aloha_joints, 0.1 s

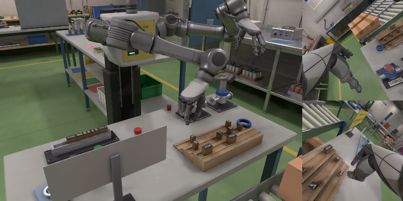R joints 94 31 -94 77 84 -104 149, 730 -146 110, -1 -1 -100, 6 -100 0, 12, tips 15 30 134, 16 71 135, 7 47 80, -11 44 71. L joints 51 68 -22 128 65 -99 57, 599 313 272, 0 0 -100, -100 0 0, 104, tips 9 10 133, 25 -112 135, 7 -113 135, -11 -113 131. Torso joints 693. Base. Camera 1262 -680 548, -75 50 -44, 56 83 -1
[0.893, 1.179, -0.384, 2.229, 1.136, -1.728, 0.996, 1.00, 0.009, 0.010, 0.133, 0.025, -0.112, 0.135, 0.007, -0.113, 0.135, -0.011, -0.113, 0.131, 1.637, 0.534, -1.648, 1.345, 1.460, -1.821, 2.601, 0.12, 0.015, 0.030, 0.134, 0.016, 0.071, 0.135, 0.007, 0.047, 0.080, -0.011, 0.044, 0.071, 0.693, 0.000, 0.000, 0.000]

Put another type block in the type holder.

[0.896, 1.177, -0.386, 2.231, 1.137, -1.731, 1.000, 1.00, 0.009, 0.010, 0.133, 0.025, -0.112, 0.135, 0.007, -0.113, 0.135, -0.011, -0.113, 0.131, 1.618, 0.473, -1.685, 1.256, 1.481, -1.786, 2.638, 0.12, 0.016, 0.031, 0.134, 0.016, 0.070, 0.135, 0.007, 0.047, 0.079, -0.011, 0.044, 0.071, 0.693, 0.000, 0.000, 0.000]
